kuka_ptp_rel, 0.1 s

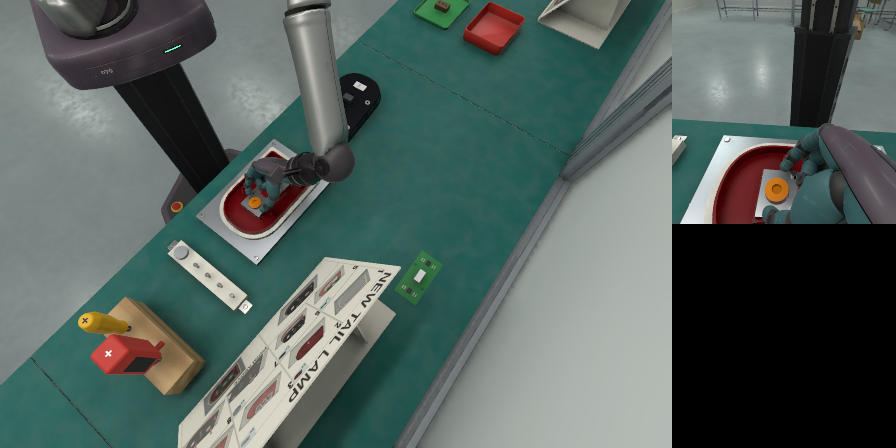R joints -64 87 -45 83 -145 -79 9, 373 107 46, 10 -57 -82, -98 -20 1, 25, tips 15 19 124, 15 75 125, 6 43 74, -10 40 66, -21 39 59. Torso joints 816. Base. Camera 773 98 753, -34 18 -92, 47 88 0

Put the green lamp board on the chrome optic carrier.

PTP_REL {A1 1.59, A2 -0.20, A3 0.00, A4 -1.82, A5 0.99, A6 -2.12, A7 1.42}
GRIP(24.8)
